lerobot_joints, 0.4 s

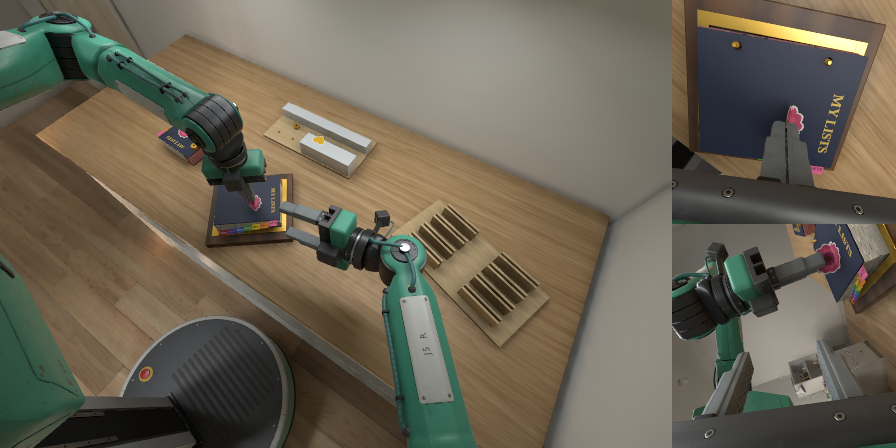R joints 48 48 -69 100 -31 60 5, 476 -73 169, -32 94 -9, -12 -14 -98, 60. L joints 70 33 -88 114 71 -88 129, 479 90 85, 1 0 -100, 75 -67 1, 0. Torso joints 664. Base. Camera 344 -337 659, 33 36 -87, 70 -71 -3
{"right_j1.pos": 47.9, "right_j2.pos": 47.7, "right_j3.pos": -68.5, "right_j4.pos": 100.3, "right_j5.pos": -31.4, "right_j6.pos": 59.7, "right_j7.pos": 5.0, "right_grip.pos": 54, "left_j1.pos": 70.3, "left_j2.pos": 33.4, "left_j3.pos": -87.8, "left_j4.pos": 114.3, "left_j5.pos": 70.9, "left_j6.pos": -88.4, "left_j7.pos": 128.9, "left_grip.pos": 0, "t1.pos": 664.1, "forward.pos": 0.0, "left.pos": 0.0, "turn_left.pos": 0.0}

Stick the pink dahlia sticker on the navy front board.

{"right_j1.pos": 47.9, "right_j2.pos": 47.7, "right_j3.pos": -68.5, "right_j4.pos": 100.3, "right_j5.pos": -31.4, "right_j6.pos": 59.7, "right_j7.pos": 5.0, "right_grip.pos": 54, "left_j1.pos": 68.6, "left_j2.pos": 34.3, "left_j3.pos": -88.7, "left_j4.pos": 114.6, "left_j5.pos": 68.9, "left_j6.pos": -87.2, "left_j7.pos": 128.9, "left_grip.pos": 0, "t1.pos": 664.1, "forward.pos": 0.0, "left.pos": 0.1, "turn_left.pos": 0.0}
